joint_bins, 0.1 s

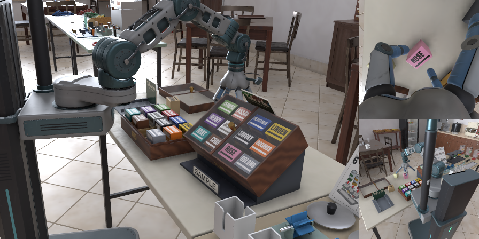R joints 37 -61 50 76 0 54 -153, 628 95 92, 0 0 -100, -100 5 0, 72, tips 0 -45 158, 124 0 137, 0 45 158, -126 0 136. Torso joints 583. Base. Camera 173 -1215 594, 17 91 -37, 98 -18 1

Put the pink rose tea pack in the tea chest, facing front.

128 128 131 128 128 125 128 114 128 128 128 128 128 128 128 128 128 128 128 128 128 128 128 128
